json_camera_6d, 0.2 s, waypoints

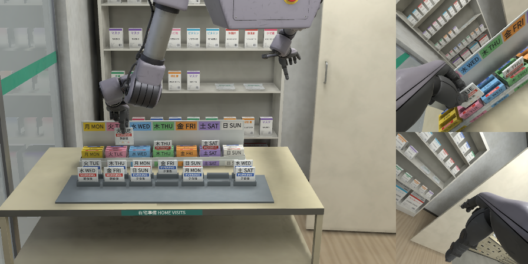R 415 -287 2245, 32 75 59, 20 -66 73, 96, tips 15 -12 123, 26 105 124, 5 106 125, -16 106 122, -40 102 103. L -284 -9 1861, 0 92 39, -4 39 -92, 0, tips 15 -38 124, 21 -54 125, 5 -53 125, -12 -43 56, -28 -40 51. Base. Camera 700, 0 -95 -30
{"right": {"position": [0.415, -0.287, 2.245], "rotation": [-0.929, 0.115, 0.353, 0.196, -0.655, 0.730], "gripper": 0.096, "thumb": [0.015, -0.012, 0.123], "index": [0.026, 0.105, 0.124], "middle": [0.005, 0.106, 0.125], "ring": [-0.016, 0.106, 0.122], "little": [-0.040, 0.102, 0.103]}, "left": {"position": [-0.284, -0.009, 1.861], "rotation": [0.999, 0.017, -0.038, -0.041, 0.395, -0.918], "gripper": 0.000, "thumb": [0.015, -0.038, 0.124], "index": [0.021, -0.054, 0.125], "middle": [0.005, -0.053, 0.125], "ring": [-0.012, -0.043, 0.056], "little": [-0.028, -0.040, 0.051]}, "base": [0.000, 0.000, 0.000]}

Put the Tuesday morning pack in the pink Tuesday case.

{"right": {"position": [0.417, -0.286, 2.244], "rotation": [-0.929, 0.115, 0.352, 0.195, -0.655, 0.729], "gripper": 0.096, "thumb": [0.015, -0.012, 0.123], "index": [0.026, 0.105, 0.124], "middle": [0.005, 0.106, 0.125], "ring": [-0.016, 0.106, 0.122], "little": [-0.040, 0.102, 0.103]}, "left": {"position": [-0.282, -0.009, 1.861], "rotation": [0.999, 0.017, -0.037, -0.041, 0.394, -0.918], "gripper": 0.000, "thumb": [0.017, -0.050, 0.120], "index": [0.020, -0.047, 0.122], "middle": [0.005, -0.047, 0.122], "ring": [-0.012, -0.043, 0.056], "little": [-0.027, -0.040, 0.051]}, "base": [0.018, 0.018, 0.028]}
